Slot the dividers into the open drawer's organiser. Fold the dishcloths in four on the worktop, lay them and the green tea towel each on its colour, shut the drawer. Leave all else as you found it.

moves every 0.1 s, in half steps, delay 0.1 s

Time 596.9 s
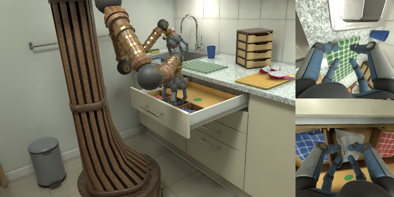C520 R532639618492599512523490597041t500469679i530500679m500530679r470500679e499565513 L563591757549582530512460591055t500537679i537500679m500462679r462500679e453598706

R499494502t500493500i507500500m500507500r493500500
hold
Rt500497500
hold
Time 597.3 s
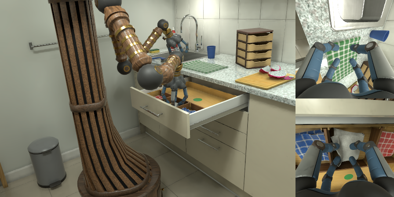C520 R532638618492599512523490597054t500463679i536500679m500536679r464500679e499565513 L563591757549582530512460591055t500537679i537500679m500462679r462500679e453598706

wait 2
R500496497
R501494496
R502488491501500498500
R505484486503500500500
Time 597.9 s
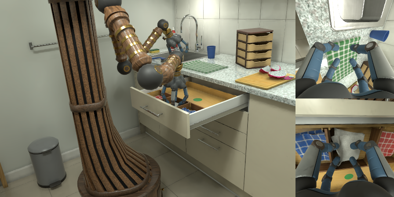C520 R532637617492599512523490597056t500462679i537500679m500538679r462500679e499565513 L563591757549582530512460591055t500537679i537500679m500462679r462500679e453598706

R509480482
R511476481503500502500
R511474481505500504500
R510474483505500504500
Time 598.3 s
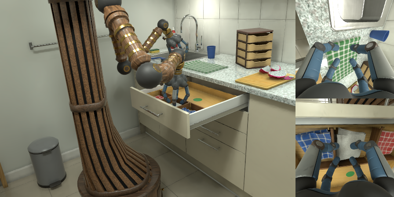C520 R535633613491599514523488596056t500462679i537500679m500538679r462500679e498561508 L563591757549582530512460591055t500537679i537500679m500462679r462500679e453598706

R509472484506502502500
R507472488506506502500
R506472492503508502500
R506470495503510502500
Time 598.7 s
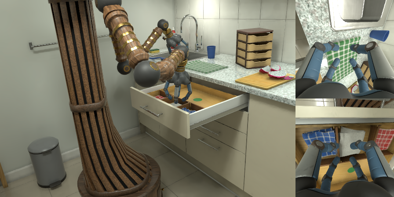C520 R536627610490598518526485595056t500462679i537500679m500538679r462500679e496559505 L563591757549582530512460591055t500537679i537500679m500462679r462500679e453598706

R507470498503512502500
R511470498502512501500
R512468501502512501500
R513468502504512501500
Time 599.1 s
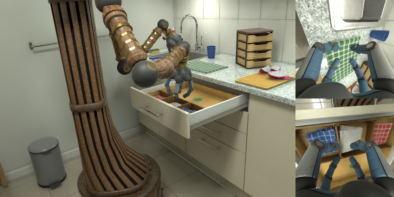C520 R539621609490597521534483593056t500462679i537500679m500538679r462500679e494559504 L563591757549582530512460591055t500537679i537500679m500462679r462500679e453598706

R512468504504512501500
R512468504503510502500
R511472505502510501500
R510476507502508501500
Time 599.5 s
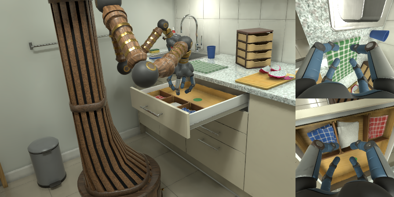C520 R542614610491596525542481589056t500462679i537500679m500538679r462500679e495559505 L563591757549582530512460591055t500537679i537500679m500462679r462500679e453598706

R505482506502506501500
R503488502e500506507
Re498506506
R499498502
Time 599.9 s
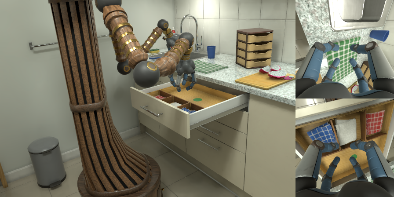C520 R544610611491596526546481587056t500462679i537500679m500538679r462500679e495560506 L563591757549582530512460591055t500537679i537500679m500462679r462500679e453598706

hold
hold
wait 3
R498500503
hold
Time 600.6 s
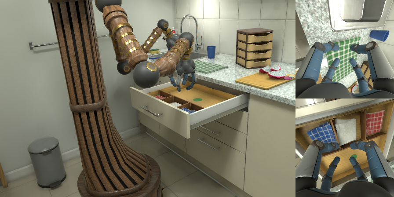C520 R544610611492596526546481587056t500462679i537500679m500538679r462500679e495560506 L563591757549582530512460591055t500537679i537500679m500462679r462500679e453598706

hold
hold
B500500504
B500499515
B501497530
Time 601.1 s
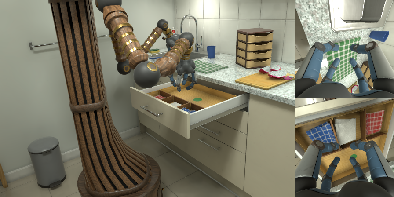C520 R544610613491596526545480587056t500462679i537500679m500538679r462500679e498560507 L561591759548582531511460591055t500537679i537500679m500462679r462500679e452598706

B502495545
B502494556
B502494564
R497498500 B503494569
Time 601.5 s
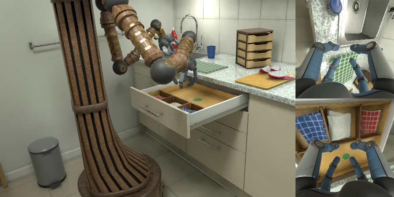C520 R548610627488596525532481593056t500462679i537500679m500538679r462500679e513560514 L545591774543582537498460591055t500537679i537500679m500462679r462500679e445598707

B503494569
B502494564
B502495556
B502496545
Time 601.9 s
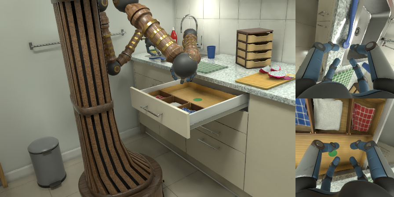C520 R549610651482596521511481598056t500462679i537500679m500538679r462500679e543560536 L513591794535582545478460589055t500537679i537500679m500462679r462500679e430598706

B501497532
B500498516
hold
hold
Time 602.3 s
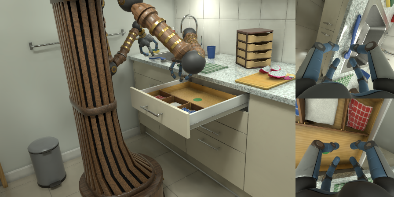C520 R548610658481596520505481598056t500462679i537500679m500538679r462500679e549560542 L504591798532582547473460587055t500537679i537500679m500462679r462500679e426598705

hold
hold
R499498502t500501500i499500500m500499500r501500500 L500500500i499500500m500501500r501500500
R500496503500502500500 L501498498
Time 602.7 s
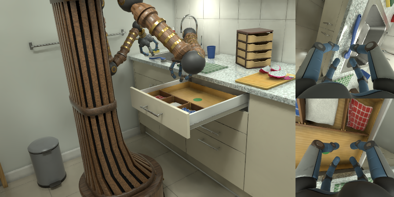C520 R549610657481596520505481598056t500462679i537500679m500537679r462500679e549560542 L505591798532582548473460587055t500537679i537500679m500463679r463500679e426598705

R502492504500504500500 L505498496
R504490505500506500500 L509498494499502502500
R507486508500508500500 L512498494
R510484510500510500500 L518498493496502502500
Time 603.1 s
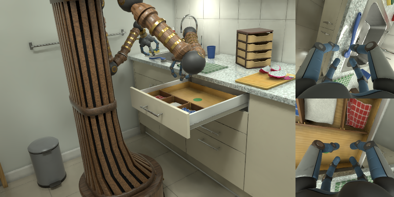C520 R550608659482596521510481598054t500463679i537500679m500537679r463500679e550561543 L507591796531583547474460588054t500537679i537500679m500463679r463500679e427598706

R513482512500514500500 L522498491496504502500
R517478515500516500500 L524498491496504502500
R520474517501516498500 L528496488496504502500
R520474520501518498500 L532496486495504504500
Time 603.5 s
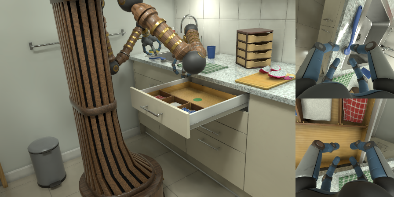C520 R554603662484596523521481596054t500463679i537500679m500537679r463500679e551561546 L513591794531585544477462590054t500537679i537500679m500463679r463500679e431597710

R522472521500520500500 L535498486495504504500
R525472523500522500500 L538498486495506504500
R527474525500522500500 L539496484495506504500
R527476525500522500500 L539496484495504504500
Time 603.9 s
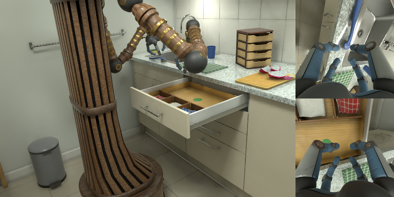C520 R560598667488596525536481591054t500463679i537500679m500537679r463500679e554562552 L521590791530587539482465592054t500537679i537500679m500463679r463500679e436596715

R527480525501524498500 L539498487495504504500
R527482525501524498500 L539498487495506504500
R527486525500522500500 L538496486495506504500
R528492526498522499500 L538496486495506504500
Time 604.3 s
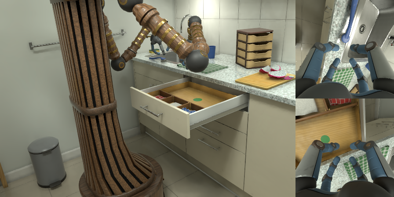C520 R566594672492596526550481585054t500463679i537500679m500537679r463500679e556562556 L529590788528589535486467593054t500537679i537500679m500463679r463500679e441594719

R530494527498522499500 L538498488495506504500
R530494527498522499500 L538498488495504504500
R530496527498522499500 L539498487495504504500
R530498527497522500500 L538498488495506504500
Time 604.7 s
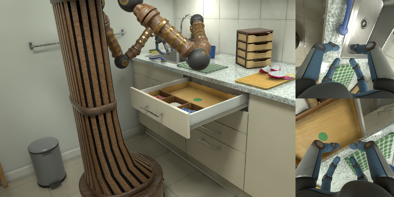C520 R574593678496597526563483575054t500463679i537500679m500537679r463500679e559562563 L539590785526591531490470595054t500537679i537500679m500463679r463500679e447591724

R531496525496522499500e522488534 L538498488495506504500
R533496526496522499500e522486534 L538498488493506502500
R533496529497522500500e520488537 L540496490493506502500
R533498529498522499500e518490536 L537498490495504504500
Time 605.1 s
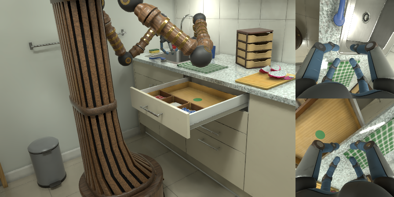C520 R582593684500597522577486563054t500463679i537500679m500537679r463500679e564560572 L549590782524594525496475597054t500537679i537500679m500463679r463500679e455587730

R533498529497522498500 L537498490495504504500
R534496528496522499500 L537498490495506504500
R533496529497522500500 L537498490495506504500
R533496529498522499500 L539498491495506504500
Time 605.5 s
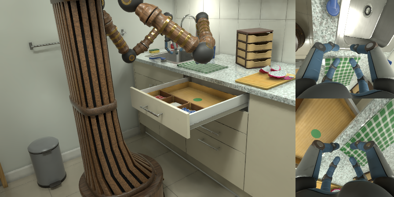C520 R590593690502598519585488551054t500463679i537500679m500537679r463500679e567558579 L556590780522595521500478598054t500537679i537500679m500463679r463500679e461584733

R534498528497522498500 L539500491495506506500
R536498529496522499500 L539502491495506506500
R533498529497522500500e518480540 L539506491494506505500
R533496529498522499500e516478539 L538508493494506505500
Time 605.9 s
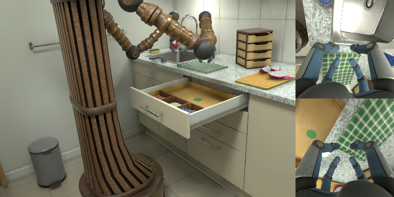C520 R598593696505599516593490536054t500463679i537500679m500537679r463500679e571555587 L565591778517597517505482598054t500537679i537500679m500463679r463500679e468579736

R536496529498522499500e515480541 L539508491494506505500
R536498529497522500500e512480544 L538508493496506505500
R536498529496522499500e513478547 L538512493496506505500
R535498530496522499500e512478548 L538514493494506505500
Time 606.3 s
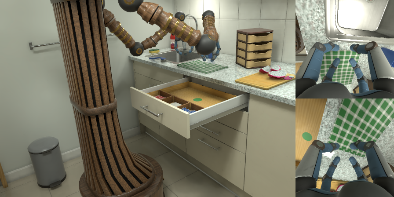C520 R608592703507599511598491518054t500463679i537500679m500537679r463500679e575549598 L575594776512599512511487599054t500537679i537500679m500463679r463500679e477572738

R535504530496522502500e511478550 L536514494494506505500
R538508530498522503500e508476553 L538514496495506506500
R538514530495522504500e505476554 L539516494495506506500
R535520530495520504500e503476557 L538516493495506504500
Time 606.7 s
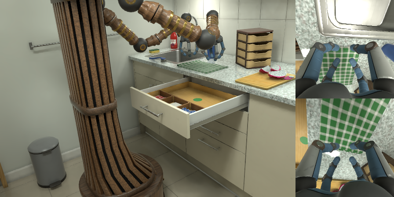C520 R616595710505600506600495501054t500463679i537500679m500537679r463500679e577544609 L584598774507600507516492598054t500537679i537500679m500463679r463500679e485564740

R533522529496518502500 L535516493495506504500
R531522525498518503500 L531514495496504505500
R528522523498518503500 L530514497496504505500
R526520522496514502500 L525512496496504502500
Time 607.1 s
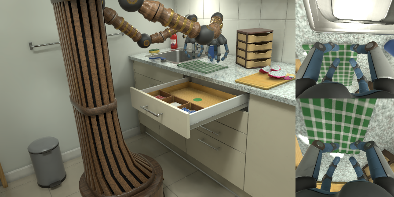C520 R623600715502600503599498489054t500463679i537500679m500537679r463500679e577541618 L591602773503600503519496598054t500537679i537500679m500463679r463500679e491559741

R521518518497512500500 L521510498496504502500
R517514515499510502500 L517508497
R515510511500508500500 L512504497499502502500
R510506507498506499500 L510504497499502502500
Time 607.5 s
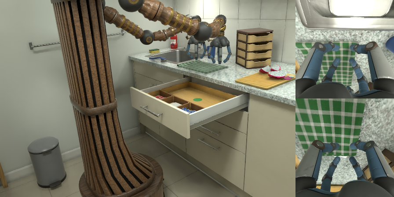C520 R628604719500600501598501480054t500463679i537500679m500537679r463500679e576537627 L596604773501600501522499598054t500537679i537500679m500463679r463500679e496553741

R505504504498504499500 L506502499
R502502504500502500500 L503500500
hold
hold
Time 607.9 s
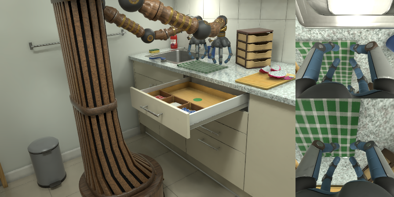C520 R630605721499600500597501477054t500463679i537500679m500537679r463500679e576535630 L598605773500600500523500597054t500537679i537500679m500463679r463500679e498551741

hold
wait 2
R497498498 L496498499
hold
hold
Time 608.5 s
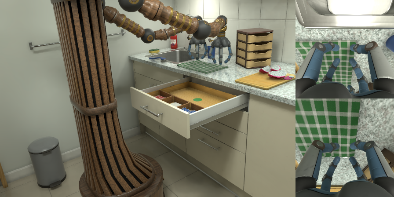C520 R630605720500600500597500478054t500463679i537500679m500537679r463500679e576535630 L598605773500600500522500597054t500537679i537500679m500463679r463500679e498551741

hold
R497500498 L496500499
R497504498 L497504498
R497508498 L498508499
R498510499 L498510499
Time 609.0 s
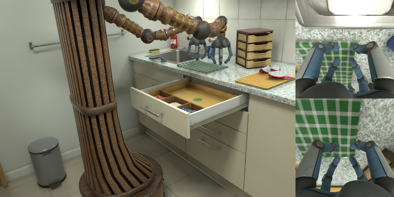C520 R630606720500600500597500478054t500463679i537500679m500537679r463500679e575536630 L597606773500600500522500597054t500537679i537500679m500463679r463500679e498551741

R498510499 L497510498
R497510498 L497510498
R497512498 L497510498
R497512498 L497510498
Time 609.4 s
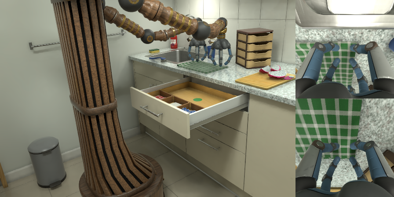C520 R630609720500600500597500478054t500463679i537500679m500537679r463500679e575537631 L597609772500600500522500597054t500537679i537500679m500463679r463500679e498552740

R496508499 L498508499
R496504499 L497506500
hold
R498498499
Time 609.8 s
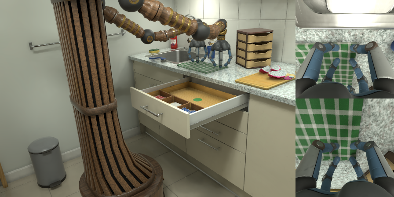C520 R630611720500600500597500478054t500463679i537500679m500537679r463500679e574537631 L597611772500600500522500597054t500537679i536500679m500463679r463500679e498552740

hold
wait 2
R497502498 L497500498i501501500
R497506498 L497502498
R497508498 L498502499
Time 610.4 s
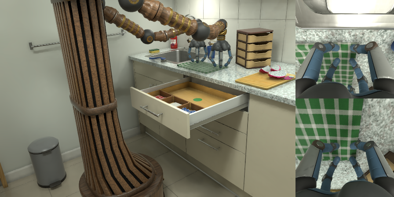C520 R630611720500600500597500478054t500463679i537500679m500537679r463500679e574537631 L597611772500600500522500597054t500537679i536500679m500463679r463500679e498552740

R497508500 L497502500
R497510500
L497504500
Rm500501501 Li501500501
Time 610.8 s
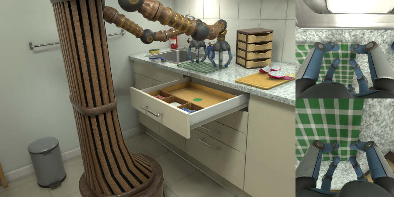C520 R630612720500600500597500478053t500463679i536500679m500536678r464500679e574537632 L597611772500600500522500597054t500537679i536500678m500463679r463500679e498552740

R497508498i501500500r499500500
L498504499
Li502501501
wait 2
Ri501501500
Rm500502501
hold
Lt500501501i503501501
Rt500502500i498500501m500499501r501500501 Lt500498501i499501501m500502500r502500500
R496508499t500504498i495500498m500495498r505500498 L497504498t500494498i491500497m500509497r509500497
Rt500512496i484500494m500484494r516500494 L495504496t500487494i480500491m500520491r520500491
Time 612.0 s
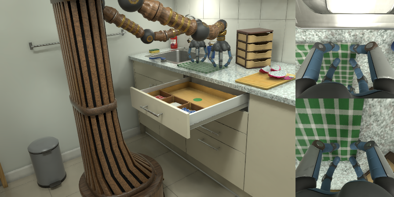C520 R630612720500600500597500478052t500464679i536500679m500536679r464500679e574538632 L598611772500600501522499597051t500535679i535500679m500465679r465500679e498552740

R494506498t500520490i473500486m500473486r528500486 L495502496t500479489i470500484m500530484r530500484
R494504498t500525487i466500480m500467480r534500480 L495500496t500480489i471500483m500529483r529500483
R494502498t500519489i474500484m500474484r526500484 L496500495t500485492i478500487m500520488r521500488
R493502500t500512494i482501489m499481489r519502488 Lt500490495i484500491m499514492
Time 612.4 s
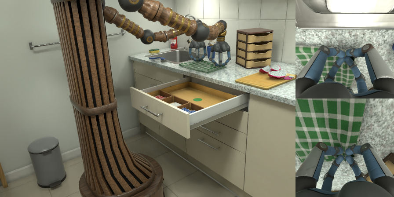C520 R629613720500600500597500478011t500483670i514499669m501514668r485498669e574538631 L597612772500600500522500597007t500516669i511500667m501490666r490501666e497553740

R493506500i481501489m499481489r520502488 L496500495i484500491m499514492r514499492
R494508498t500512494i480501488m499480488r521502487 L495504496t500488494i482500489m499516490r516499490
R494508498t500514492i479501486m500478486r522502485 L495504496t500487493i480500488m499517489r517499489
R491508498i478501485r523502484 L498504496t500486492i479500487m499518488r517498488
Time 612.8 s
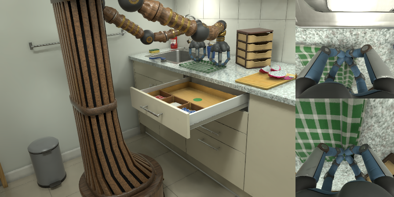C520 R629613720500600500597500478010t500484671i514499670m500514670r486498670e574539631 L597612771500600500522500597005t500515671i511500669m501491668r492502668e497553739

Rt500515491i477501485m500477485r524502484 L498504496t500485491i478501485m500520487r517497488
L496504495m500520486r518497487
R491508498i477501484m499476484 Lt500484490i477501484m500521485
Rt500516490i476501483r525501483 L496504495
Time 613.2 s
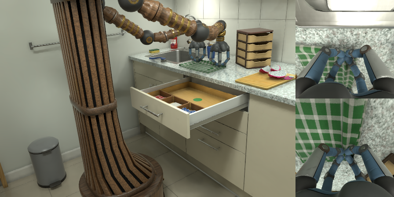C520 R628613721500600500597500478009t500485672i514499671m501514670r486499671e574539631 L597613771500600500522500597004t500515672i511499670m500491669r493503668e497553739

R491510498 Lr519497486
Rm500475484 L496504495i476501483
R491508498i475501483 Lm500522484
Rm499475483 L498504496t500483490
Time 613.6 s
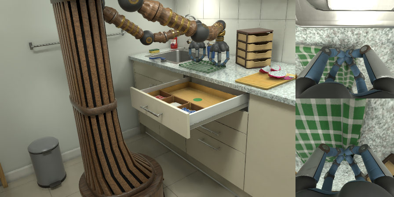C520 R628613721500600500597500478009t500485672i514499671m501513671r486498671e573539631 L596613770500600500522500597004t500515672i511499670m500491669r493503668e497554739

R491510498t500517489r526502481 L496506495
Ri475501482m500475482 L498504493t500483489
R491508498 Li475501482m500523483r520498485
R491508498 L496506495
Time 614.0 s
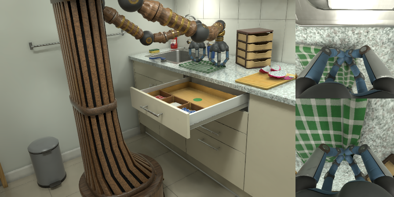C520 R627612721500600500597500478009t500485673i513499671m500513671r486498672e573540630 L596613769500600500522499597004t500514673i511499671m500490670r493502669e496554739

R491510498 L496504495
R491510498 L496504495
L496506495t500483488
R494508498
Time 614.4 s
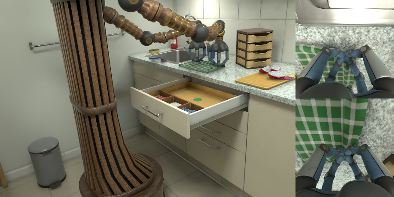C520 R626613721500600500597500478009t500485673i513499671m500513671r486498672e573540630 L596613769500600500522499597004t500514673i511499671m500490670r493502669e496555739

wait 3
R494506498 L497502498
R495502496 L497500498499502502500
R495498496500502500500 L497494498
R494490495m500474482 L497486498
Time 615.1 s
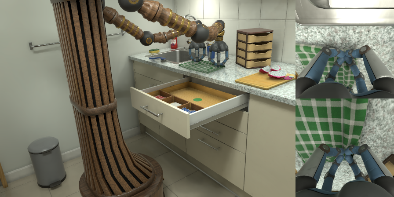C520 R626612721500600500597500477008t500485673i513499671m500513671r486498672e573540630 L596613769500600500523500597004t500514673i511499671m500490670r493502669e496555739

R494484495 L497482498
R495480496i475501482 L496478499t500482488m500524483
R495480496t500517489 L496478499
R494480495i474502482r527502481 L496480499i474501481
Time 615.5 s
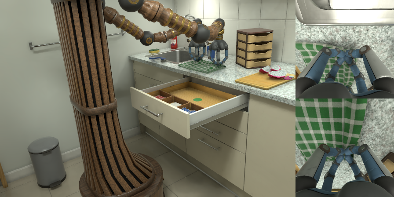C520 R626609720500600500597500477008t500485673i513498671m500513671r486498672e574540628 L596609769500600500523500597004t500514673i511499671m500490671r493502669e496554739

R494480495501500498500 L494480498501500498500m500524482r521498484
R494482495502500497500t500518488 L494478498502500497500
R494482495i474502481m500474481 L494480495502500497500
R494480495501500498500 L494482495502500497500
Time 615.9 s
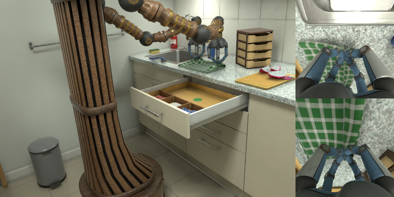C520 R625605720502600501597499477008t500485673i513498672m500513672r486498672e574541626 L595605768501600501523499597004t500514673i511499671m500490671r493502669e495555739

R494480495502500497500r528502480 L491484496
R494484495 L490484497500500497500
R494488495500500497500m500473481 L494486498
R494492498i473502481 L497490498501500498500
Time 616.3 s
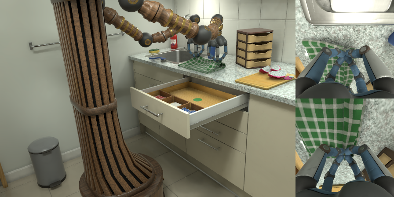C520 R624602719503600503597497477008t500485673i513498672m500513672r486498672e575541624 L594602768504600502523497597004t500514673i511499671m500490671r493502669e494557739

hold
R498498499t500519487i473502480
hold
Rm500473480
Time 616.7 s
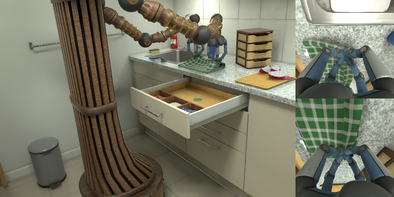C520 R624601719504600502597497477008t500485674i513498672m500513672r486498673e575541624 L594601768504600502523497597004t500514673i511499671m500490671r493502669e493558739

hold
L496498499
hold
R495496496501500498500 L494496498
R494492495502500497500 L494492495501500498500
R489486495502500497500 L490488493504500495500
R486482492504500495500 L486484492504500495500
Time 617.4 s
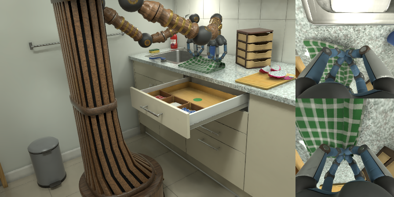C520 R624601718505600503597496477008t500485674i513498672m500513672r486498673e575542622 L593600767504600503523496597004t500514673i511499671m500490671r493502669e493558739

R484480491504500495500e503504482 L483482493504500495500
R484480491504500495500e503502482 L484480491504500495500
R486480492504500495500 L484482491504500495500
R486482492504500495500 L484480491505500494500
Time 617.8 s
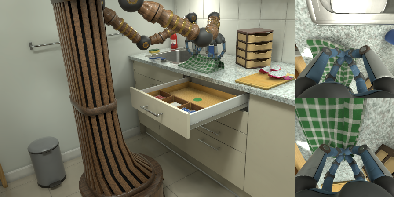C520 R621597717509599506597493476008t500485674i513498672m500513672r486498673e575544617 L591597766509599506523493597004t500514673i511499671m500490671r493502669e489563738

R484482491504500495500 L483482493502500494500
R484480491504500495500 L484482491502500494500
R485480489502500494500 L486482492504500495500
R486482492502500494500 L487484491504500495500
